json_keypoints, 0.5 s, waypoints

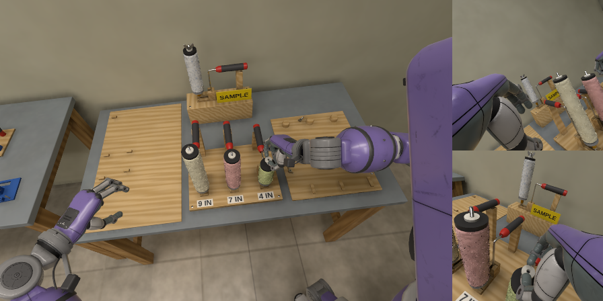R 491 -88 211, 13 33 -93, 96 -27 4, 7, tips 18 31 107, 18 61 109, 7 45 64, -10 42 57. L 550 334 312, 27 -53 -81, -58 58 -57, 51, tips 15 -14 124, 24 -80 125, 6 -79 125, -10 -40 66. Base. Camera 212 189 861, 49 -24 -84, -51 -86 -6
{"right": {"points": [475.1, -127.6, 322.9, 477.5, -84.1, 210.3, 503.9, -91.4, 211.4], "thumb": [18.1, 30.5, 106.9], "index": [18.2, 61.2, 108.5], "middle": [6.7, 44.6, 64.3], "ring": [-10.5, 42.4, 57.2]}, "left": {"points": [517.2, 397.5, 408.8, 529.5, 354.9, 291.9, 570.2, 313.8, 332.4], "thumb": [15.1, -13.8, 124.3], "index": [23.8, -79.5, 125.2], "middle": [6.0, -79.4, 125.3], "ring": [-10.0, -40.3, 66.0]}, "base": [0.0, 0.0, 0.000]}

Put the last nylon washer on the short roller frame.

{"right": {"points": [474.9, -127.6, 308.8, 480.9, -85.4, 196.2, 500.2, -90.8, 197.0], "thumb": [17.6, 33.3, 104.6], "index": [19.0, 55.6, 105.9], "middle": [6.7, 44.6, 64.2], "ring": [-10.4, 41.6, 57.7]}, "left": {"points": [517.3, 397.6, 408.9, 529.5, 355.0, 292.0, 570.2, 313.9, 332.5], "thumb": [15.1, -13.9, 124.3], "ring": [-10.0, -40.3, 66.1]}, "base": [0.2, 0.1, 0.000]}
